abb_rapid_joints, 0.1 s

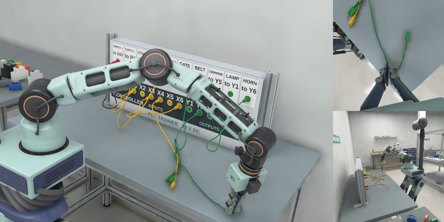R joints 56 66 -34 62 45 76 -152, 263 -550 36, 16 23 -96, 85 -52 1, 2. Torso joints 347. Base. Camera -715 -863 796, 79 46 -41, 52 -85 6
MoveAbsJ [56.2,65.7,-34.5,62.0,44.8,75.9,-152.3], vmax, fine, tool0;
g_MoveTo 2.1;
Set_torso [346.7];
Set_base [0.0,0.0,0.0];

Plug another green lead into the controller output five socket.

MoveAbsJ [56.1,65.6,-34.5,62.0,44.8,75.9,-152.3], vmax, fine, tool0;
g_MoveTo 0.1;
Set_base [0.2,0.0,0.0];
